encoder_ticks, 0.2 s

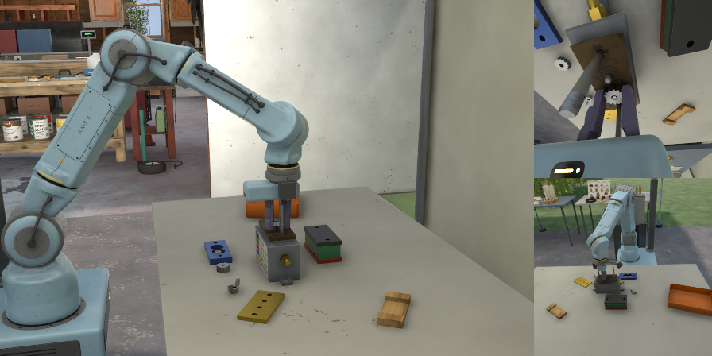R joints -2 27 -22 96 -7 70 47, 552 -119 903, 0 1 -100, 100 0 0, 23. Torso joints 371. Camera 284 -1227 1292, 20 95 -25, 98 -21 -2
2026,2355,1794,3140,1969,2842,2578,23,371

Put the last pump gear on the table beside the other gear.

2024,2346,1792,3127,1955,2869,2574,13,371
